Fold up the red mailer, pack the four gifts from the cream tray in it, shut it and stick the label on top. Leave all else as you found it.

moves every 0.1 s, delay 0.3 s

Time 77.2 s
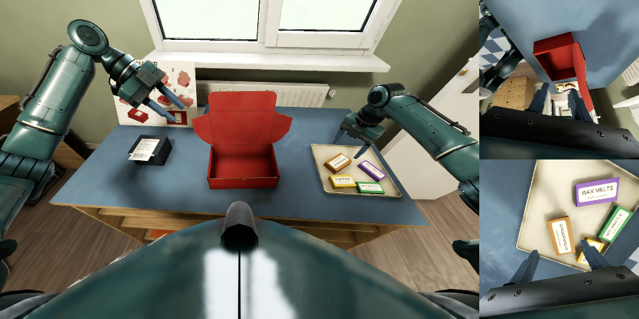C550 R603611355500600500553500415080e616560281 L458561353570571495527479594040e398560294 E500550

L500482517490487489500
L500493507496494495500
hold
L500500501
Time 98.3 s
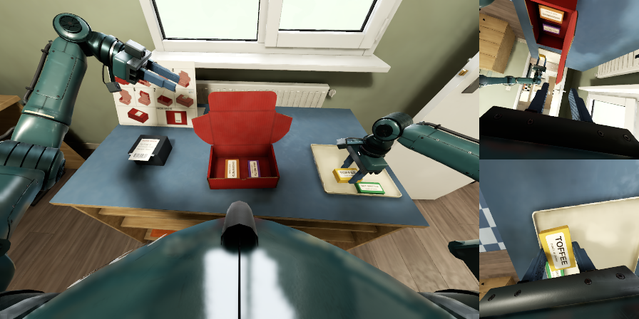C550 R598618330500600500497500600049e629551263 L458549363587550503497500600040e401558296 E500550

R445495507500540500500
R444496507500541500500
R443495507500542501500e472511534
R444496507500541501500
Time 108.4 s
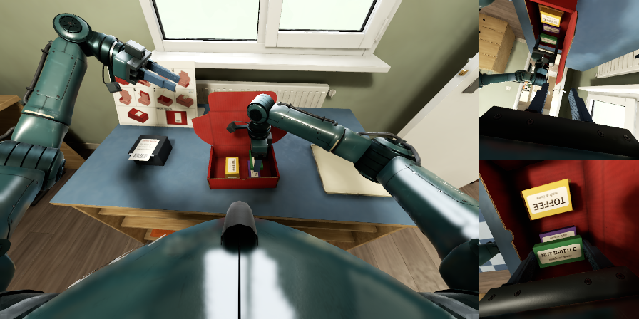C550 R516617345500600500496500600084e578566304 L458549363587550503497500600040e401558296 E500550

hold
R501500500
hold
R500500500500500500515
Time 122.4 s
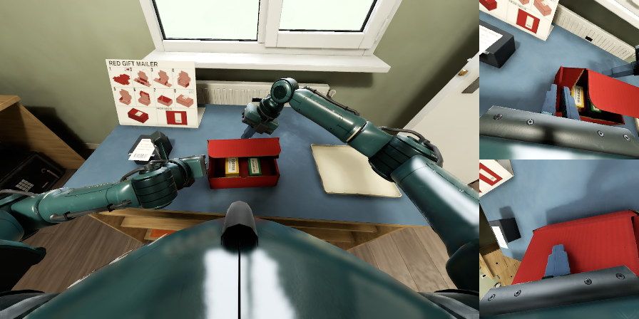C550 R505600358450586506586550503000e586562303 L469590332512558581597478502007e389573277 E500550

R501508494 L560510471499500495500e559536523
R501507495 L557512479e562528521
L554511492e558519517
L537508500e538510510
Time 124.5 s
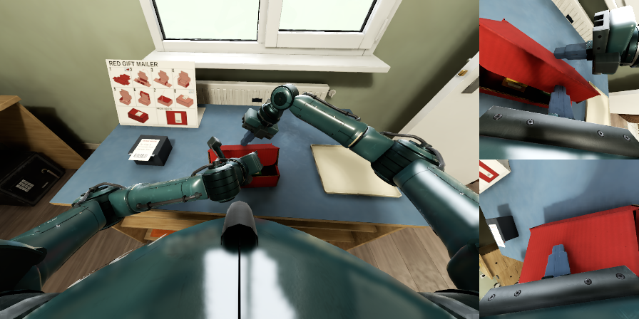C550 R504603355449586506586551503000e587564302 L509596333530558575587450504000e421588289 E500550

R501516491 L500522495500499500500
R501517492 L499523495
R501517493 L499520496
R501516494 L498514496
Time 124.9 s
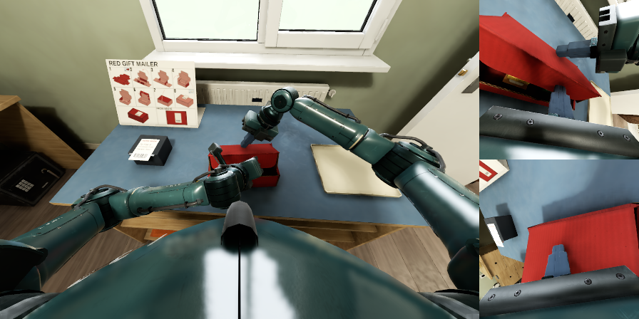C550 R505604354449586506586551503000e588565301 L510601331530558576586450504000e421588288 E500550

R501515496 L491498487
R500514497e501502499 L479484480501501502530e482494497
R500511498 L460482487503508514500e463477503
R500507499 L444484499506516526500e447460503
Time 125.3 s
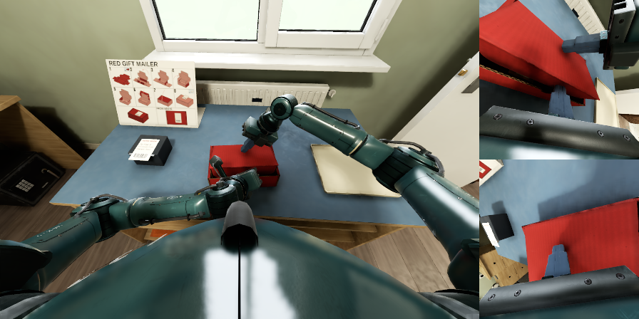C550 R505609352449586506586551503000e589567299 L508607327530558576586450504000e418592283 E500550

R500507499 L437486505507519531500e440451497
R500509499 L436487508507520533500e441447489
R500508499 L435486514507520533500e445444479
R500507499 L435486520507520533500e451445470
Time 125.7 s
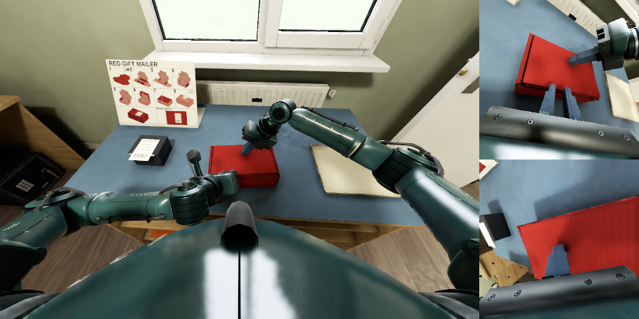C550 R505612351450586505586550503000e589567299 L490601324526560575596474488020e405583283 E500550

L436489518507520533500
L436493512507520532500
L436498502507520532500
L436502497507520533500
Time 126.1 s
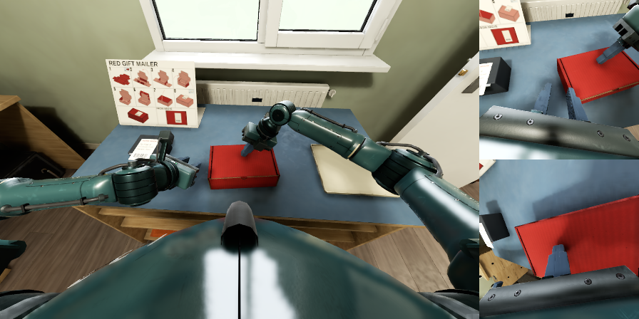C550 R505613351450586505586550503000e589568299 L458594332517563576584531456030e377554270 E500550

L437503497507519533500
L437503500507519532500
L439502503507520531500
L444502504507518529500
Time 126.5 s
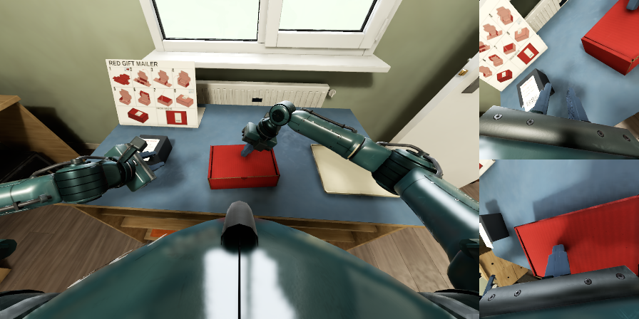C550 R505613351450586505586550503000e589568299 L430594332509561579543569442030e367540246 E500550

L465501503504511518500
L486501502501504507500
L496500502501501502500
hold
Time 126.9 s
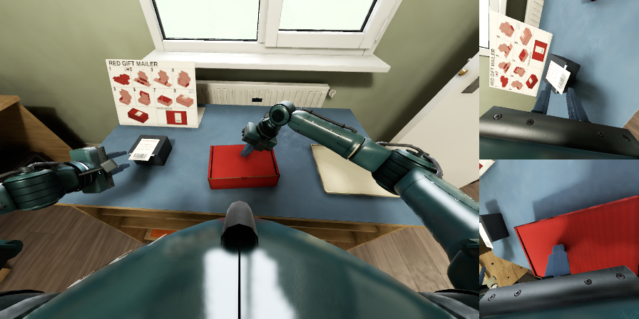C550 R505613351450586505586550503000e589568299 L408595333506556582499583444030e366532231 E500550

hold
hold
R500499500 L499507503505500500500
R500494500 L498514505511500500500
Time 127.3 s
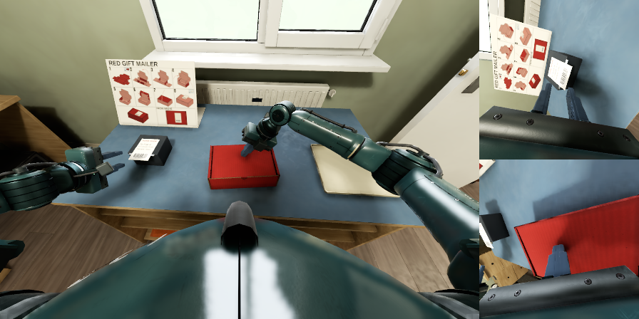C550 R505613351450586505586550503000e589568299 L407595333506556583496583445030e366532231 E500550

R500489500 L498517506514501499500
R501487500500500500535 L499516505514501499500
R506484505501500495500 L499517507516501499500
R514479512502501488500 L499521509519501499500
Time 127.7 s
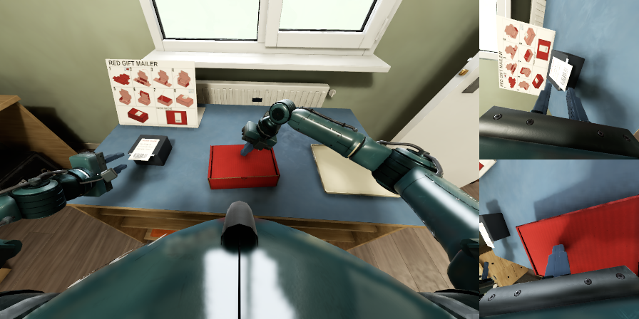C550 R504611351450586505586550503000e589568299 L406599335506547588497588453030e366534232 E500550

R519475516502501484500 L500522509520501498500e505525537
R524471518502501481500 L502518513519501498500
R525468519502501480500 L503511520517501498500
R517478513502500486500 L503508522509501499500
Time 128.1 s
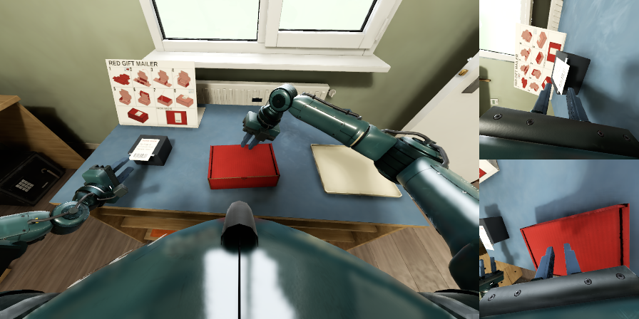C550 R510602355463593507593537503029e587559303 L405609338508519598498598481030e367543246 E500550

R506491505501500494500 L502503522503500500470
L501500514
hold
R500501499
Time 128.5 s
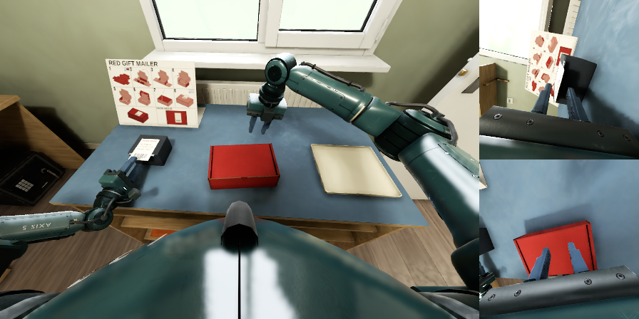C550 R517593361482598510598517503035e583550307 L407612348510503599500600497025e371552257 E500550

hold
L500500500
hold
hold
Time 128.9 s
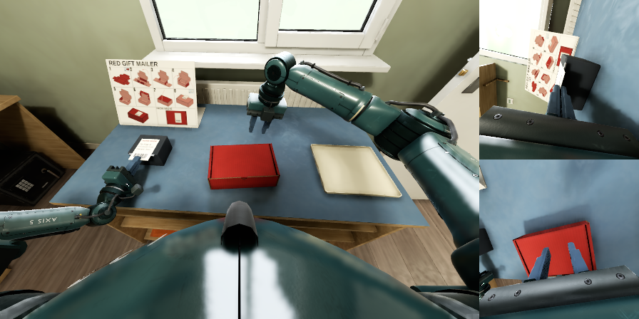C550 R517593361482598510598517503035e583550308 L407612349509503600500600497000e371552258 E500550

L499496501492500500500
L499490501484499501500
L499484502481499502500
L499481502483500501500
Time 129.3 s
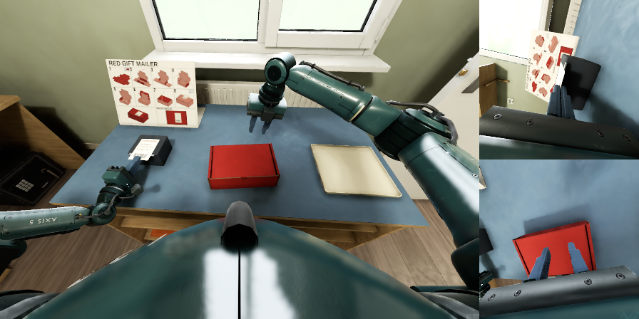C550 R517593361482598510598517503035e583550307 L407612349509504599499600496000e371552258 E500550

L499473498493500500500
L504466494503500500500
L518471492506499500500
L536481492506499499500
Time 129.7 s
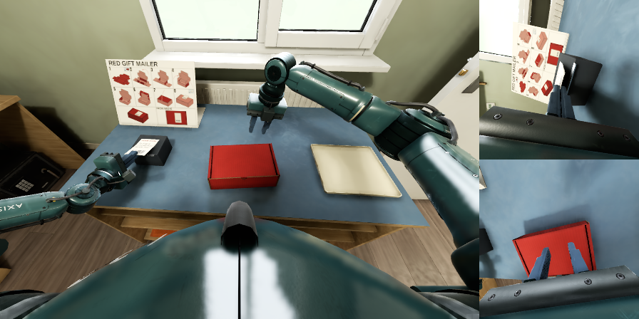C550 R517593361482598510598517503035e583550307 L407604349509529595498596471000e368543250 E500550

L553492494504498499500
L564498495501497500500e512518548
L567502495500497500500e520521559
L568502496500497500500
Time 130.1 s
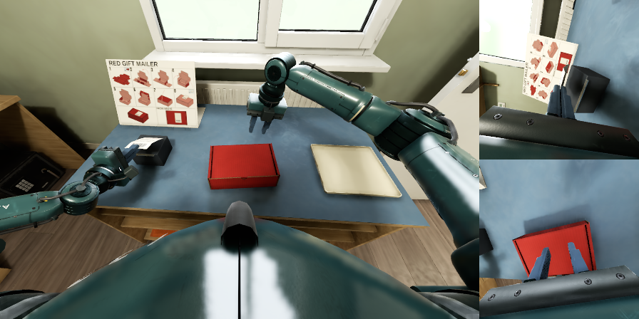C550 R517593361482598510598517503035e583550308 L417594346508521597499598479000e367541246 E500550

L567503495500497500500
L566501495500497500500
L567501495500497500500e557533552
L568501496500497500500e565531546
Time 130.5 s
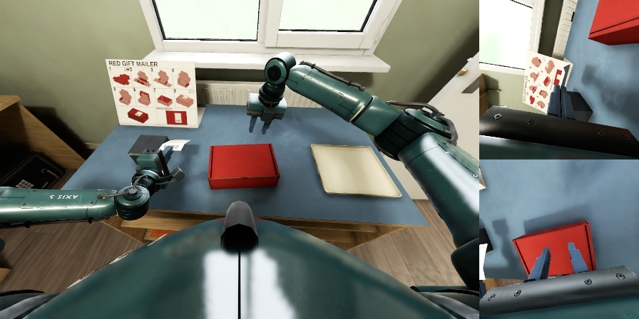C550 R517593361482598510598517503035e583550307 L447594344503521598500598479000e376551270 E500550

L569501496500497500500e570530537
L568501495500497500500e572527527
L565501495501498500500e570521518
L560501495501498500500e564516511
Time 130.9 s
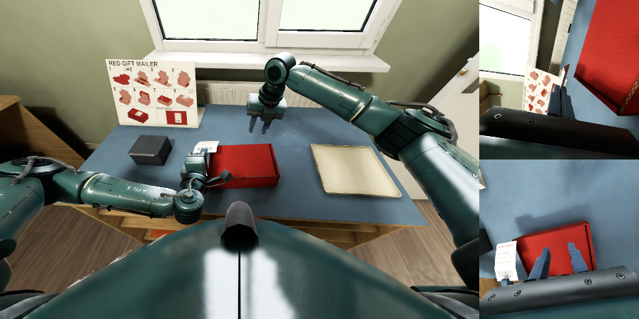C550 R517593361482598510598517503035e583550307 L480595341498521598501598479000e408569296 E500550

L539501496500499500500
L516500498
L503500500
hold
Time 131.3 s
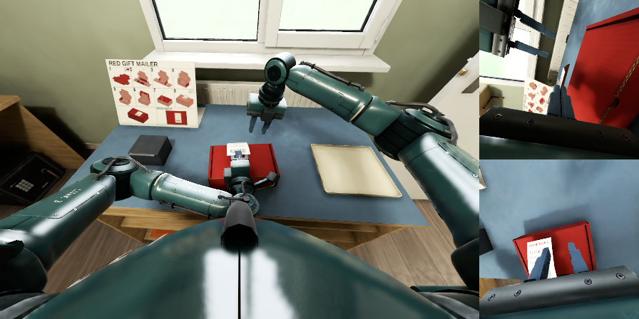C550 R517593361482598510598517503035e583550307 L503596339495520598501598480000e430576301 E500550

hold
hold
R487511497500499495500 L499509498
R475522494500498490500 L499519496500499500500
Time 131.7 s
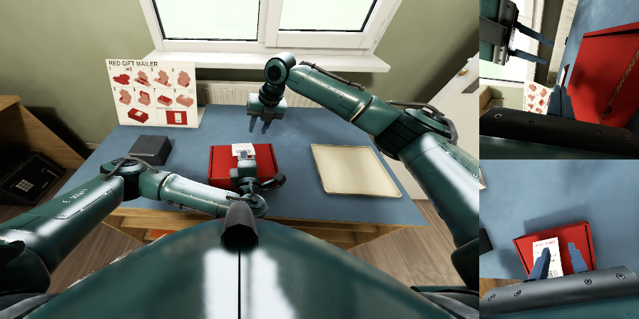C550 R517593361482598510598517503035e583550307 L505596339495521598501598479000e435577301 E500550

R469526493500498488500 L499522496
R473525494501499489500 L500518496
R484527494501499494500 L501516494
R494529495e494509499 L501515493
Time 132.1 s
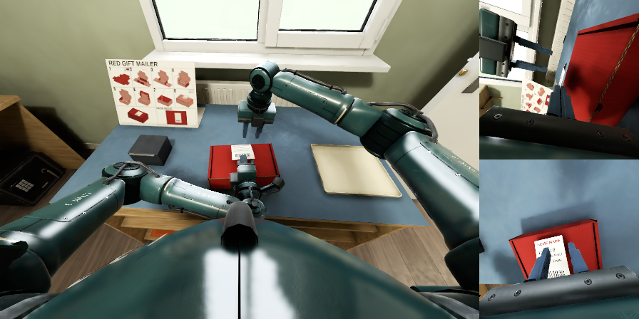C550 R510599359492599510600508505035e577551309 L505601338494521598501598479000e435579300 E500550

R500528498 L501509496
R501523500 L500503499
R500513500
R500508500 L500500500500500500512
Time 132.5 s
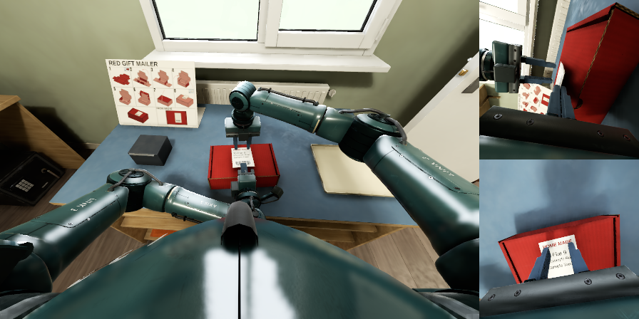C550 R504612357499599510600500506035e567555310 L505608336494521598501598479000e436583297 E500550

L500499499
L500499498
L500499495
L500498490
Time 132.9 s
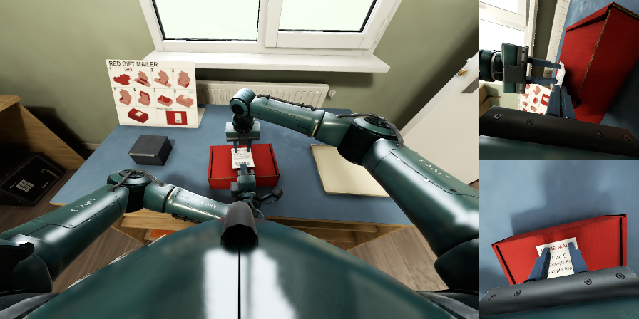C550 R504614357499599510600500506035e567556310 L505608336494520598501598480011e436583297 E500550

L501495481e502509493
R500506499 L502492471e503519484
R500499498 L503487465e503526477
R500492494 L503484465e505526475
